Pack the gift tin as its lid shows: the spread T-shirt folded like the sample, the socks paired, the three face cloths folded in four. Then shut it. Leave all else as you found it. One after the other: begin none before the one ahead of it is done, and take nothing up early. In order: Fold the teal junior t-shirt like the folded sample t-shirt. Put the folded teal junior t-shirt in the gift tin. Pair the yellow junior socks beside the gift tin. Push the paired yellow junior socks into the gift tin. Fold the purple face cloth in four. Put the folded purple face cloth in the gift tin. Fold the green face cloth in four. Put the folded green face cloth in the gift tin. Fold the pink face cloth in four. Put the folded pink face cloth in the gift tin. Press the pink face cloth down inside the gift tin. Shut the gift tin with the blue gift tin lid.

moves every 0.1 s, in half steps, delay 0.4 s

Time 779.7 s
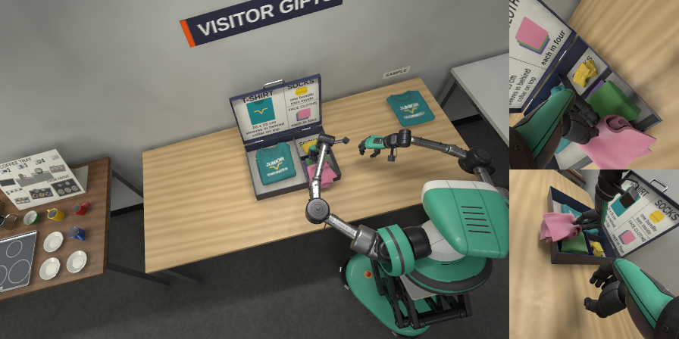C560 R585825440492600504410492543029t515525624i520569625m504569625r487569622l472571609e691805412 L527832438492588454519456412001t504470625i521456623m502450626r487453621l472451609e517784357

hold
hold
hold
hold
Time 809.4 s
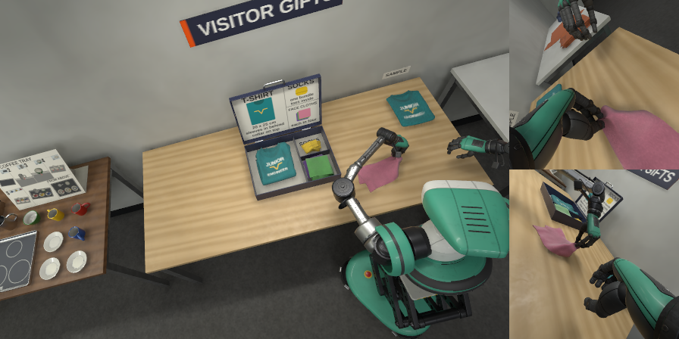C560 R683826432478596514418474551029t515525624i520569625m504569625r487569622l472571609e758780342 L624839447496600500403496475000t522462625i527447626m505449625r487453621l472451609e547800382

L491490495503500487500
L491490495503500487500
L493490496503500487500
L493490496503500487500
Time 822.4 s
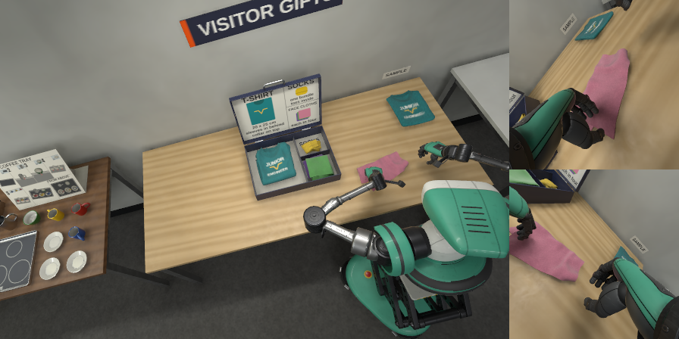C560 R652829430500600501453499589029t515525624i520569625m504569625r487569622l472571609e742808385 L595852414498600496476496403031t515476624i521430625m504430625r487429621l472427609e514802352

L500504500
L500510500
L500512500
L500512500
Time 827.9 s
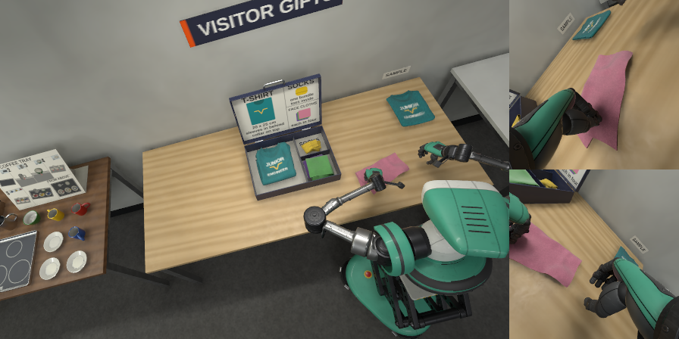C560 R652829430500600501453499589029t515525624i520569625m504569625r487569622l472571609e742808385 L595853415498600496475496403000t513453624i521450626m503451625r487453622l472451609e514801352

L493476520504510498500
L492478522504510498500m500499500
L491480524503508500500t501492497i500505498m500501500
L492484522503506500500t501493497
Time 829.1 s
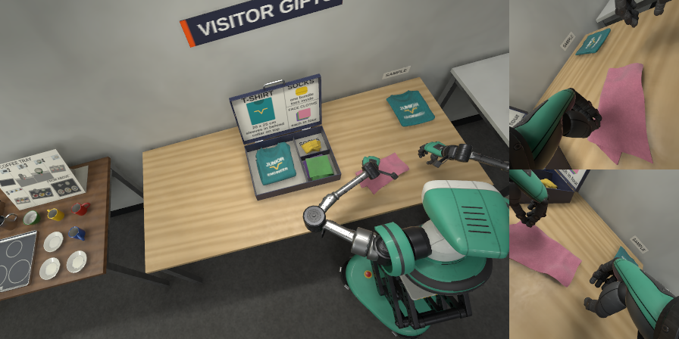C560 R652829430500600501453499589029t515525624i520569625m504569625r487569622l472571609e742808385 L591843426500600501462501408000t514457624i522448626m503450625r487449622l472448609e514798351

L502502494t500504500i500496501m500495501r500494501l499494501
L505504488500502500500t500516501i501486502m500487501r500489500l499485501
L507506482503506500500t501519500i501482501m500479500r500479501l500483500
L508506478504508501500t500520500i499483500m501484500r500484500
L509510476504508501500t500512500i499488499m501489500r500489499l501492499
L511512475504510501500t500506500i499495499l501494499
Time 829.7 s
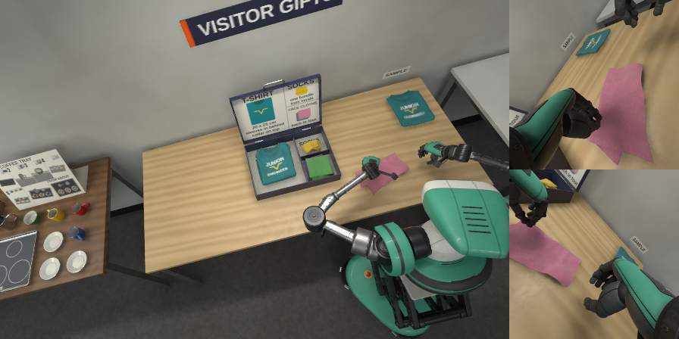C560 R652829430500600501453499589029t515525624i520569625m504569625r487569622l472571609e742808385 L591843425500600501462501408002t514461624i522443627m503445626r487444622l471441610e514798351

L511514475504510501500
L511516475504510501500t501500500i499501499e493500486
L512518476503508500500l500499500
L511516478503506500500
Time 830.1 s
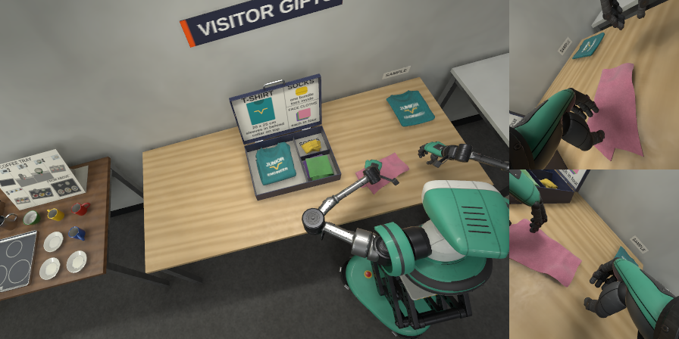C560 R652829430500600501453499589029t515525624i520569625m504569625r487569622l472571609e742808385 L593845420500600504456504410038t514480624i522426626m504427626r487427621l472427609e512799348

L511520478503506500500
L510520482503506500500
L510520485
L507518488502502501500
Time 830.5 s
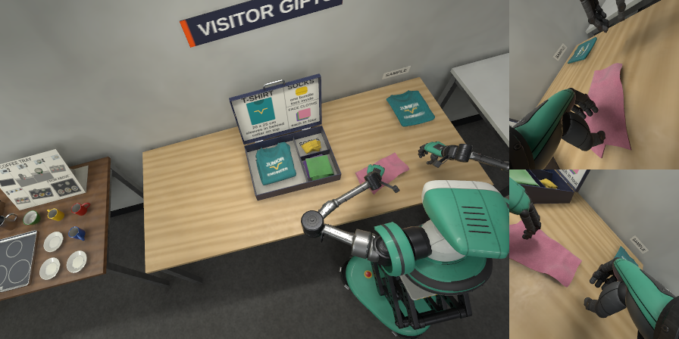C560 R652829430500600501453499589029t515525624i520569625m504569625r487569622l472571609e742808385 L596849415499600507450506413038t515480624i521427625m504427626r487426621l472424609e511800346

L506514490502504501500
L504508493
hold
hold
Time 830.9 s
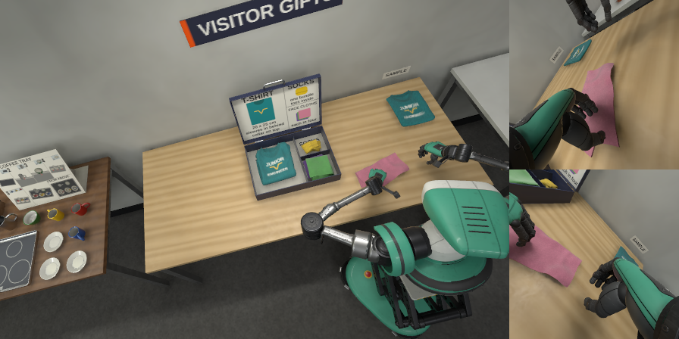C560 R652829430500600501453499589029t515525624i520569625m504569625r487569622l472571609e742808385 L598853412499600509448507415038t515480624i521427625m504427626r487426621l472424609e511802345

L500500500
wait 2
L500504500
L500510500
L500512500
L500512500
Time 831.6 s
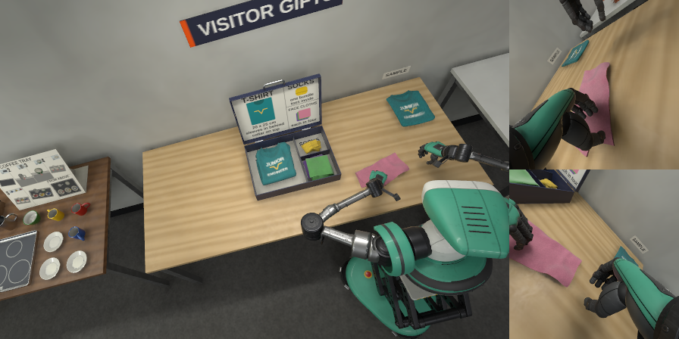C560 R652829430500600501453499589029t515525624i520569625m504569625r487569622l472571609e742808385 L598854411499600509447507416038t515480624i521427625m504427626r487426621l472424609e511803345

L500512500
L500512500
hold
L500506497t500499500
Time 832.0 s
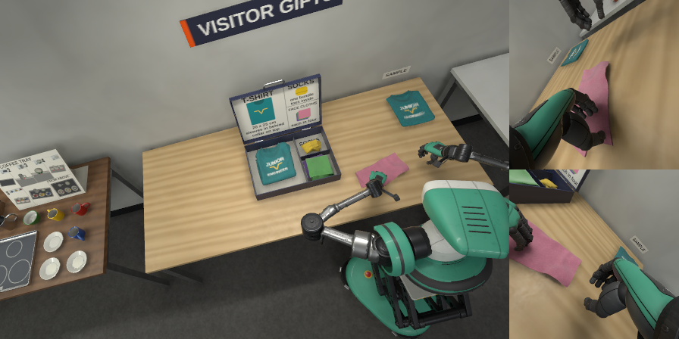C560 R652829430500600501453499589029t515525624i520569625m504569625r487569622l472571609e742808385 L598856411499600509447507416038t515480624i521427625m504427626r487426621l472424609e511804345

hold
L500506500i501500500
Lt501497500i501502500m500503499r500502500l500504500
Lt501495500i500505500m500505500r500505500l500506500
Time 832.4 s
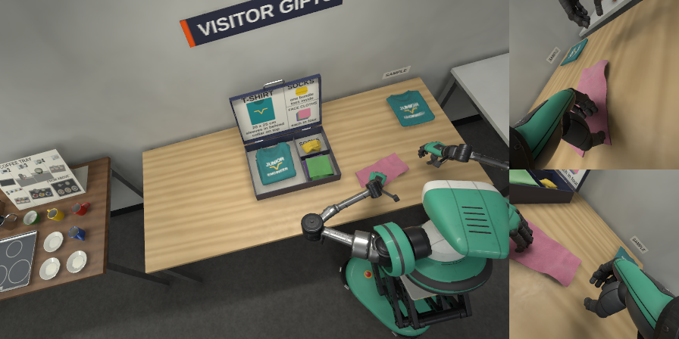C560 R652829430500600501453499589029t515525624i520569625m504569625r487569622l472571609e742808385 L598857411499600509447508416038t514480624i521427625m504427626r487426621l472424609e511804345

L500506503
L502506504i500505500m500505500r500504500l500505500
L503506505t500496500i500505500m500505500r500504500l500505500
Lt500496500i500505500m500505500r500504500l500505500
L502506504t500496500i500505500m500505500r500504500l500505500
L502506504t501495500i500505500m500506500r500504500l500505500
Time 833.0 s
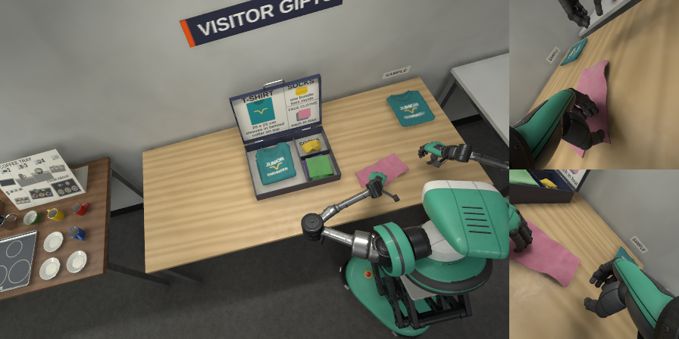C560 R652829430500600501453499589029t515525624i520569625m504569625r487569622l472571609e742808385 L598857412499600509447507416031t515477624i521431625m504431625r487431621l472430609e512805345

L502506504t501495500i500505500m500506500r500504500l500505500
L502506504t501495500i500506500m500506500r500504500l500505500
L502506504t501495500i500506500m500506500r500505500l500505500
Lt500495500i500506500m500506500r500505500l500505500
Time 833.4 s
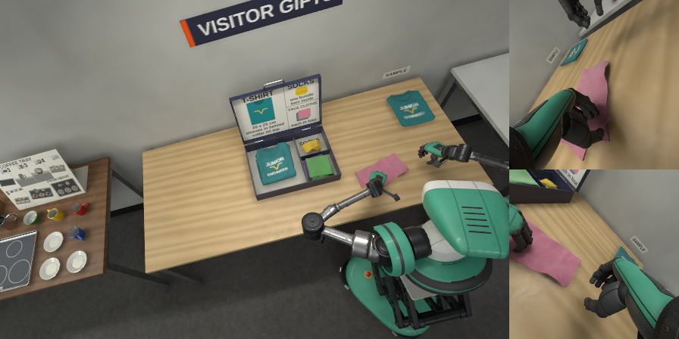C560 R652829430500600501453499589029t515525624i520569625m504569625r487569622l472571609e742808385 L599857413499600509446508416023t514474624i521436626m504436626r487436621l472436609e512805346

L502506501t500495500i500507499m500506499r500505500l501505500
L503506503t500495500i500507499m500507499r500505500l501505500
L502506504t500494500i500506499m500506499r500505500l500505500
Lt501493500i500506499m500506500r500505500l500505500
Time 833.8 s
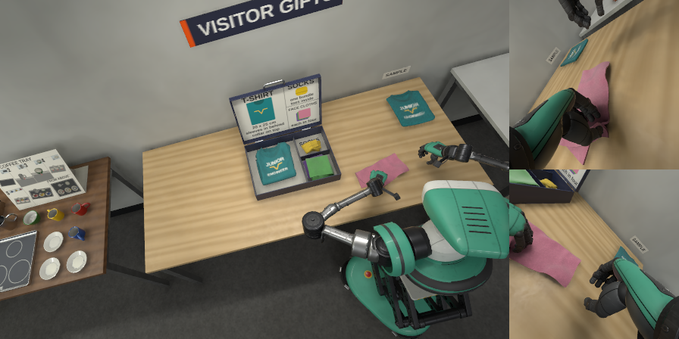C560 R652829430500600501454499589029t515525624i520569625m504569625r487569622l472571609e742808385 L600857414499600510446508416011t515469624i521443626m504442626r487441621l472443609e513805347

Lt501497499m500506499r500505500l500503500
Lt502484495i499507498m500505498r500505500
Lt503471489i498514494m500508495
Lt505463483i498518491m501510494
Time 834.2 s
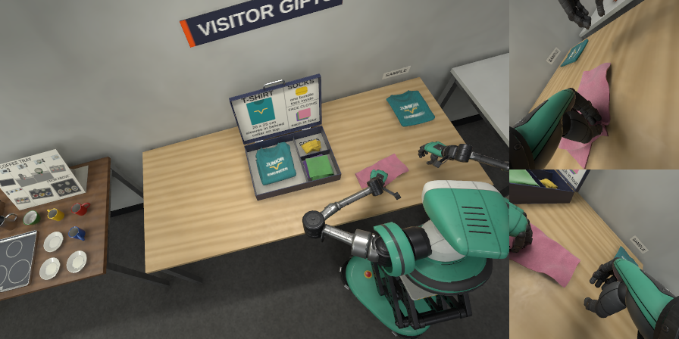C560 R652829430500600501453499589029t515525624i520569625m504569625r487569622l472571609e742808385 L600857414499600510446508416003t514467625i521449626m504448626r487448622l472449609e513805348

Lt505465484i498518492
hold
hold
L497502500
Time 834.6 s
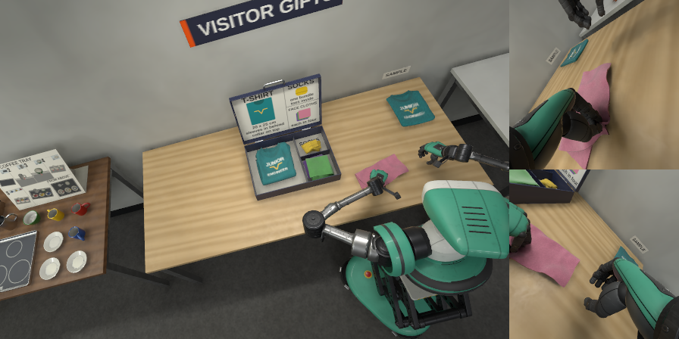C560 R652829430500600501453499589029t515525624i520569625m504569625r487569622l472571609e742808385 L600857414499600510446508416000t514464625i521450625m503450626r487453622l472451609e513805348

L497496500498500499500
L497488503
L496478505500502497500
L496474507500504497500
L495472509498504499500e496480502
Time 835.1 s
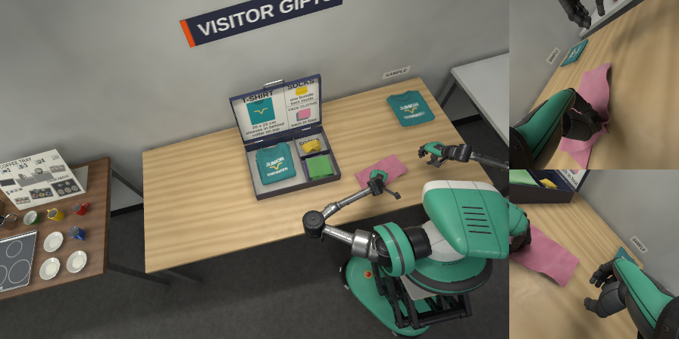C560 R652829430500600501453499589029t515525624i520569625m504569625r487569622l472571609e742808385 L600857414499600509447507416000t514463625i521450625m505450626r487453622l472451609e513805348

L494472510498506499500
L493472512498508499500
L492472516500508497500
L490476518497508497500
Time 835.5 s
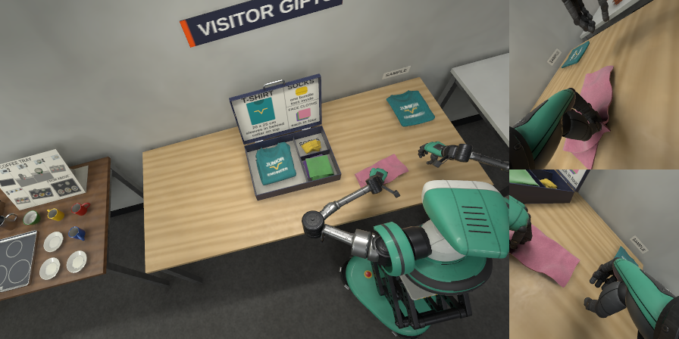C560 R652829430500600501453499589029t515525624i520569625m504569625r487569622l472571609e742808385 L599853415501600509445508417000t514463625i521450625m505450626r487453622l472451609e512802348

L489478519497510497500
L489480522500510497500
L488486524500508497500
L489488522500508500500
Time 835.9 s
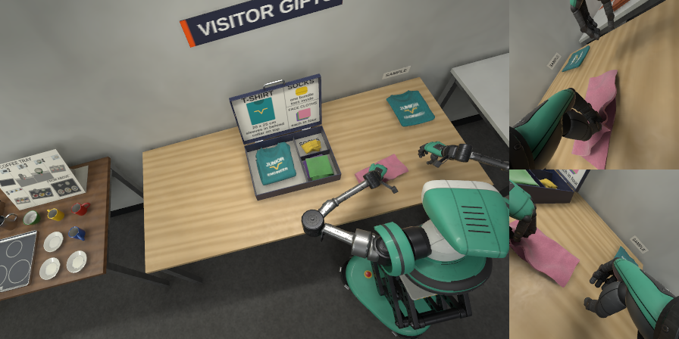C560 R652829430500600501454499589029t515525624i520569625m504569625r487569622l472571609e742808385 L598847418503600508441508420000t514463625i521450625m505450626r487453622l472451609e512799348

L488488524500510500500
L488490524500510500500
L489492522500508500500
L491496521500506500500
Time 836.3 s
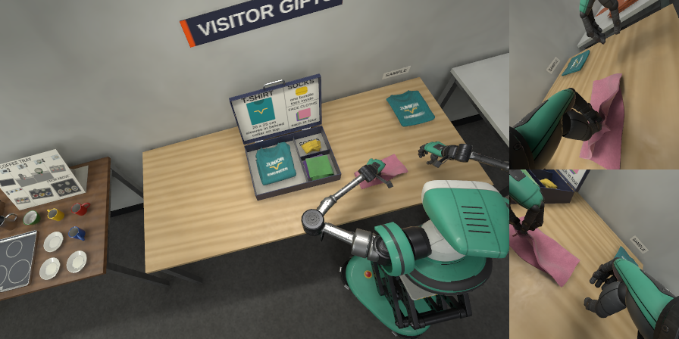C560 R652829430500600501453499589029t515525624i520569625m504569625r487569622l472571609e742808385 L595844423505600506436508424000t514463625i521450625m505450626r487453622l472451609e512798348

L492498516500506500500
L494498510
hold
hold
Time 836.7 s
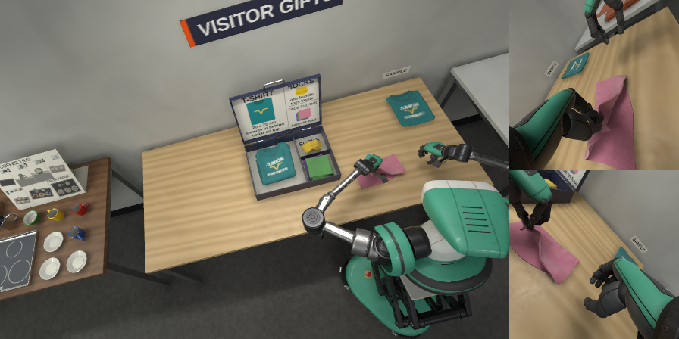C560 R652829430500600501453499589029t515525624i520569625m504569625r487569622l472571609e742808385 L593842428505600506431508428000t514462625i521451625m505450626r487453622l472451609e513798350

hold
L500500500
hold
L500496503
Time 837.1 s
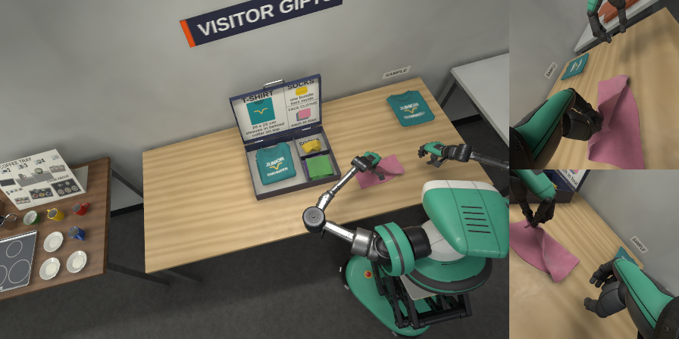C560 R652829430500600501453499589029t515525624i520569625m504569625r487569622l472571609e742808385 L592841430506600505429508430000t514462625i521451625m505450626r487453622l472451609e513798351

L499492504
L499486507499498502500
L499480510497496503500
L498476514497494503500e505482512
L497476513497494503500
L496472515497496503500
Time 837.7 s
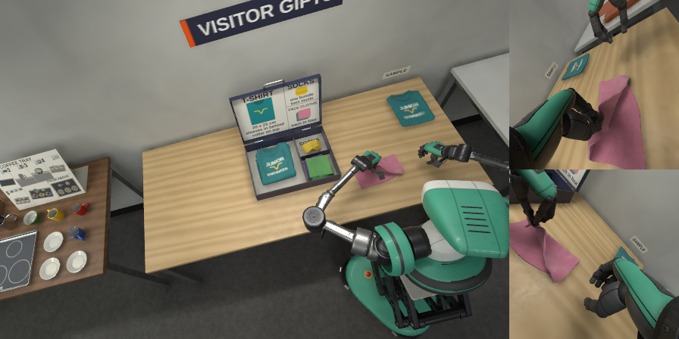C560 R652829430500600501453499589029t515525624i520569625m504569625r487569622l472571609e742808385 L592840431505600505430507429000t514462625i521451625m505450626r487453622l472451609e514798352

L497472516497496503500
L497472516499494502500
L498474514499494502500
L497474513497496503500
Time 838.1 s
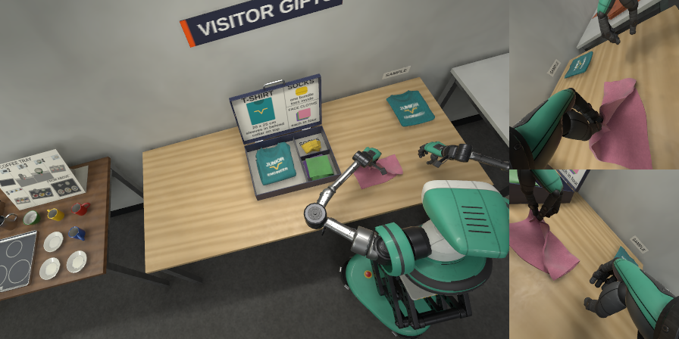C560 R652829430500600501453499589029t515525624i520569625m504569625r487569622l472571609e742808385 L591835434503600503432504426000t514462625i521451625m505450626r487453622l472451609e515795354

L498478512497496503500
L499484510499496502500
L498488506
L497492503
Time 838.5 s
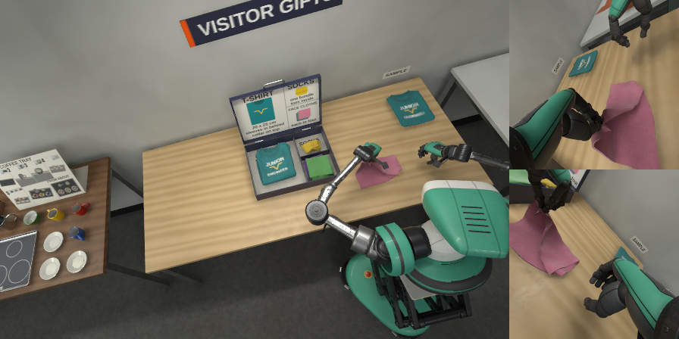C560 R652829430500600501453499589029t515525624i520569625m504569625r487569622l472571609e742808385 L590829437501600502435502424000t514462625i521451625m505450626r487453622l472451609e517792357

hold
hold
hold
hold
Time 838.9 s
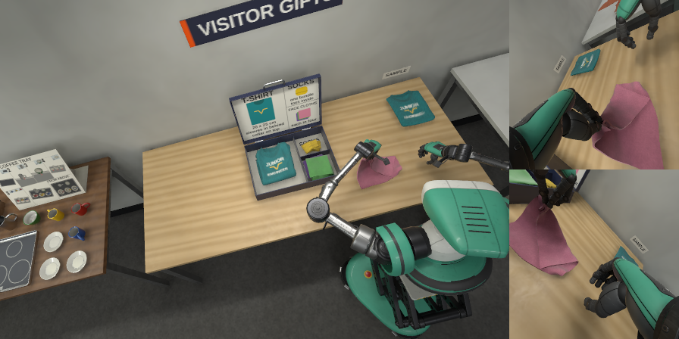C560 R652829430500600501453499589029t515525624i520569625m504569625r487569622l472571609e742808385 L590827438500600501436501423000t514462625i521451625m505450626r487453622l472451609e518791359

L504502498
L507506495500502500500
L509512492501504498500
L511516491503504497500
L513518490503506497500
L513520487503506497500
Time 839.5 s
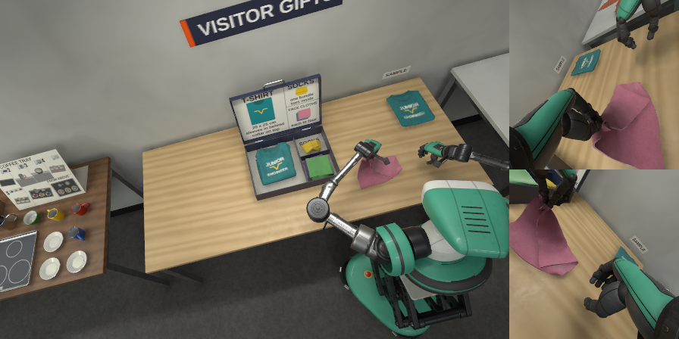C560 R652829430500600501453499589029t515525624i520569625m504569625r487569622l472571609e742808385 L591827438500600501436501423000t514462625i521451625m505450626r487453622l472451609e518791359

L513520487503506497500
L512520486503506497500
L509522486503506497500
L507522485504506498500
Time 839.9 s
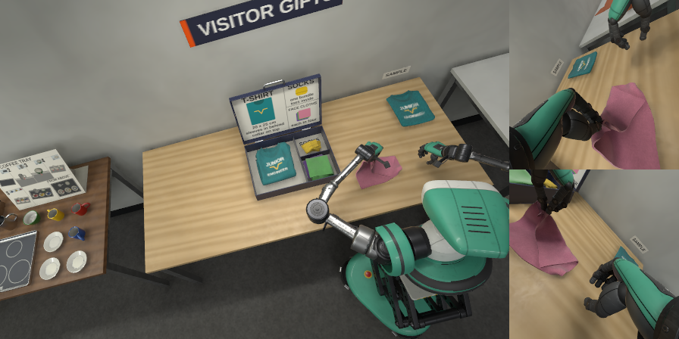C560 R652829430500600501453499589029t515525624i520569625m504569625r487569622l472571609e742808385 L594831436503600503433504426000t514462625i521451625m505450626r487453622l472451609e517794358

L504520485504506498500
L503522484503506497500
L503522484503506497500e492504485
L503522484501506498500
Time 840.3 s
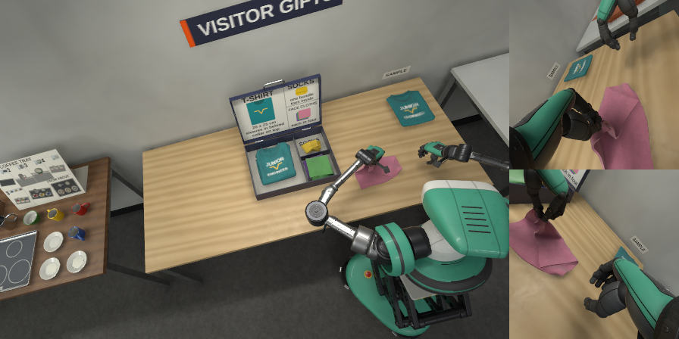C560 R652829430500600501453499589029t515525624i520569625m504569625r487569622l472571609e742808385 L596836434505600505430507429000t514462625i521451625m505450626r487453622l472451609e516796356

L503520484501506498500
L501522483
L501520483501504498500
L498520483501506498500
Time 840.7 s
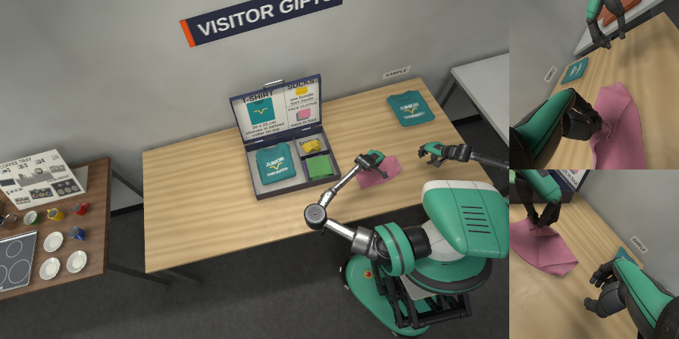C560 R652829430500600501453499589029t515525624i520569625m504569625r487569622l472571609e742808385 L596840430506600507427509432000t514462625i521451625m505450626r487453622l472451609e515798353

L499518486
L500516487501504498500
L501512490
L498508493
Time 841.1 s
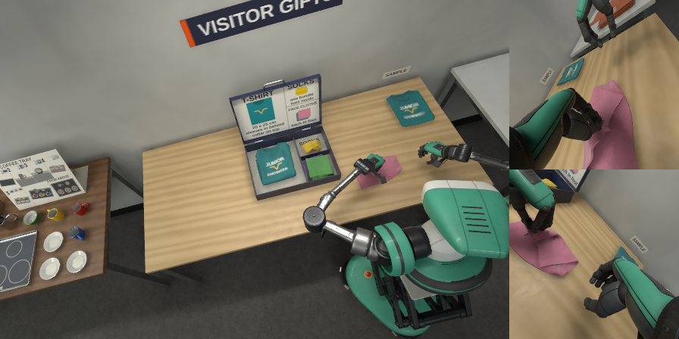C560 R652829430500600501453499589029t515525624i520569625m504569625r487569622l472571609e742808385 L597845427508599507425510435000t514462625i521451625m505450626r487453622l472451609e513800351

L498504496
hold
hold
hold
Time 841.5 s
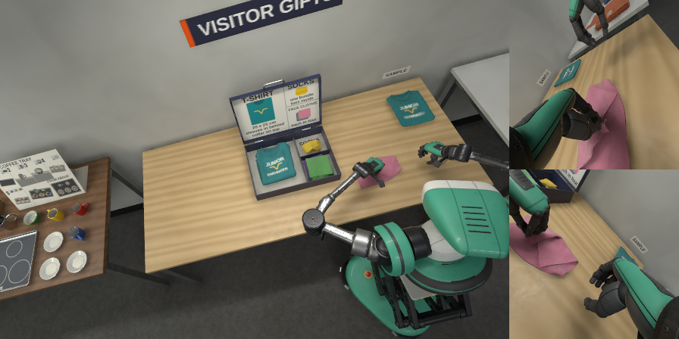C560 R652829430500600501453499589029t515525624i520569625m504569625r487569622l472571609e742808385 L596848425508599508424511436000t514459624i520454624m505449626r487453622l472451609e513801349

R493502499500498500500t500502500r500498500l500499500 L498500499
R486506501500496500500t500506500i501496501m500496501r500494500l500495500 L497502497
R479510501500494500500 L495504496
R472514500500492500500t500505500i500495500m500496500r500494500l500495500 L495508493501500498500
R466518500500490500500t500505500i500493500m500494500r500494500l500495500 L494508492
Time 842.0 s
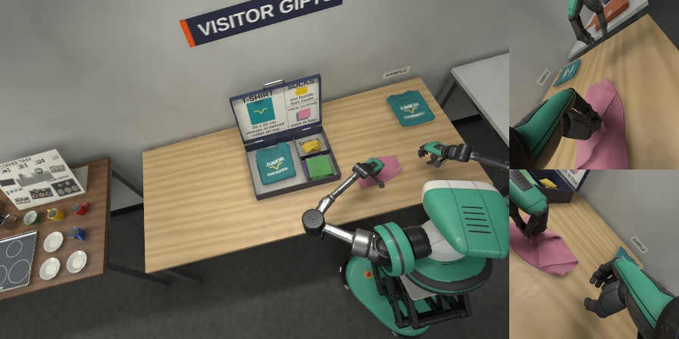C560 R651830430500600501453499588028t515526625i520569625m504569625r487568622l472571609e741808385 L596848424508599508424511436000t514459624i521454624m505449626r487453622l472451609e512801348

R463520500500490500500t500505500i500493500r500494500l500495500e478512520 L492508491501500498500
R462520499500490500500t500505500i500493500m500495500l501495500 L491510492501500498500
R463520500500490500500t500503499i500496499m500499499 L492510494501500498500
R463520498500490500500t501510497i499493498m500496499 L492508494501500498500
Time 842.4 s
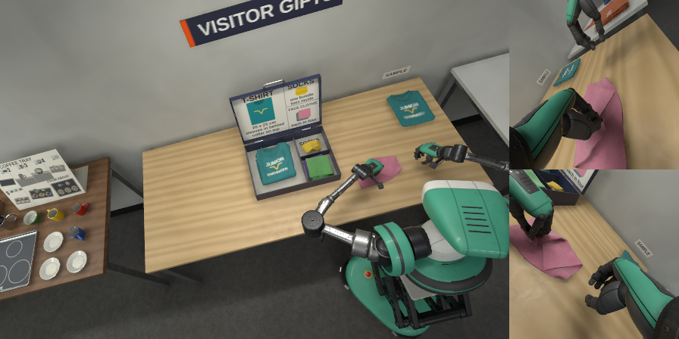C560 R646833430500600500448500585016t515532625i521563626m504563625r487561622l472564609e737812388 L595850423509599508424512436000t514459624i521454624m505449626r487453622l472451609e512801347

R463522498500490500500t500502499i500498499m500499499l500499500 L494508492
R463522498502490501500t500506498i500496498m500498499 L495508493501502498500
R464524499502492501500t501510496i500495498m500498499 L495508493503500497500
R466524497500492500500t501511496i499495498m500497499 L494508495
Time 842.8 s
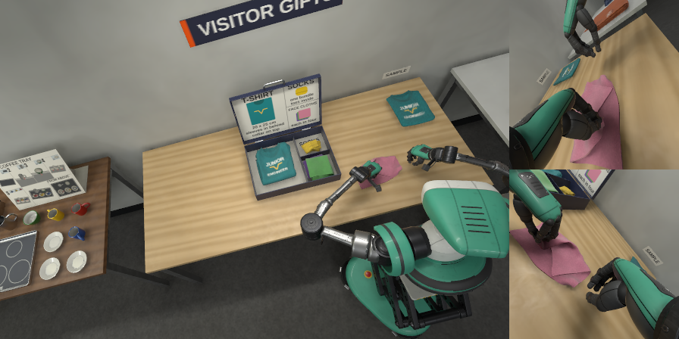C560 R638837430500600500442500581003t515539624i521555625m504559625r487557622l473559609e732815393 L593852422510599509424514436000t514459624i521454624m505449626r487453622l472451609e510802344

R466524497500494500500t501506498i500497499m500499500 L494506495501500498500
R466524497500494500500t500496501i500501500m500502501 L497506495501500498500
R466524497500494500500 L497506495501500498500
R470522498500494500500 L497506495501500498500
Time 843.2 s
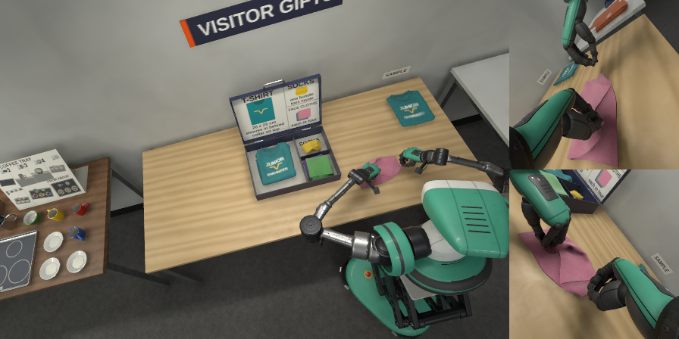C560 R630842430500600500437500577000t515544622i521554624m504556624r487557622l473559609e726819395 L592853421512599510424516437000t514459624i521454624m505449626r487453622l472451609e510803341

R476518498t501503500i500497500m500499500 L497504495
R481512497502496501500t501509497i500495498m500498499 L497504497501500498500
R488510498t502511496i499494498m500497499
Rt500494502i500503501m500500501
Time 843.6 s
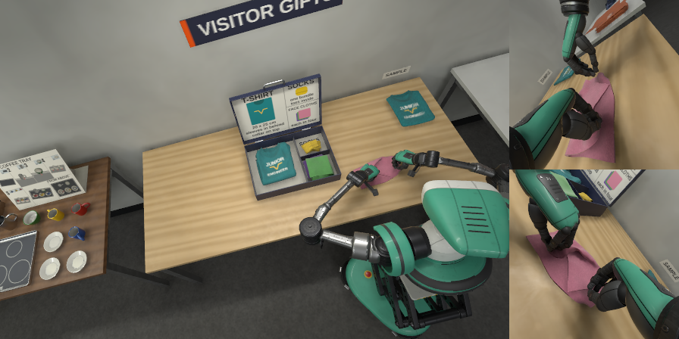C560 R623847429501600500433500575000t515541623i521554624m504557625r487557622l473559609e721822397 L592855420513599511424517437000t514459624i521454624m505449626r487453622l472451609e509803340

R498502499
hold
hold
L501504498
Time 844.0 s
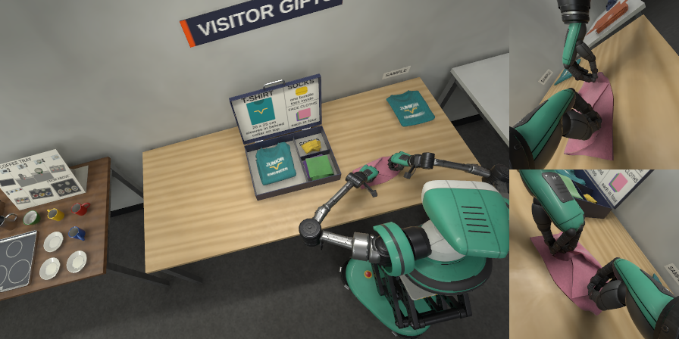C560 R620849429500600501432500573000t515544622i521554625m504555624r487557622l473559609e719823398 L591855419513598512424518437000t514459624i521454624m505449626r487453622l472451609e509803339

R500498500 L501508498
L500510500
L500510500
hold
